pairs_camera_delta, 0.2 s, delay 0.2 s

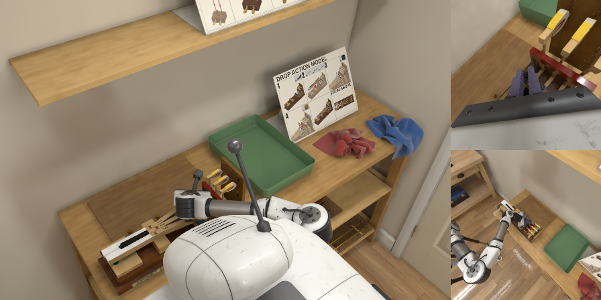R -99 146 1462, 4 -7 100, 100 5 -4, 11. Base. Camera 2093, 1 -73 -68

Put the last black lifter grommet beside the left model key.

position x=+0 y=+1 z=-1 rotation rx=-0.1 ry=+0.0 rz=+0.0 grip=+11
